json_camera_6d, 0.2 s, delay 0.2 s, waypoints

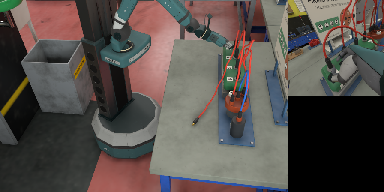R 468 -281 1608, 80 15 59, 38 62 -68, 16, tips 18 25 106, 17 68 107, 6 43 74. Base. Camera 1029, -8 -74 -67
{"arm": {"position": [0.468, -0.281, 1.608], "rotation": [0.468, -0.769, -0.435, 0.385, 0.620, -0.683], "gripper": 0.016, "thumb": [0.018, 0.025, 0.106], "index": [0.017, 0.068, 0.107], "middle": [0.006, 0.043, 0.074]}, "base": [0.000, 0.000, 0.000]}

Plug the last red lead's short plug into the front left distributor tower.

{"arm": {"position": [0.452, -0.273, 1.603], "rotation": [0.469, -0.769, -0.434, 0.387, 0.620, -0.682], "gripper": 0.017, "thumb": [0.017, 0.024, 0.106], "index": [0.018, 0.069, 0.107], "middle": [0.006, 0.043, 0.073]}, "base": [0.000, 0.000, 0.001]}
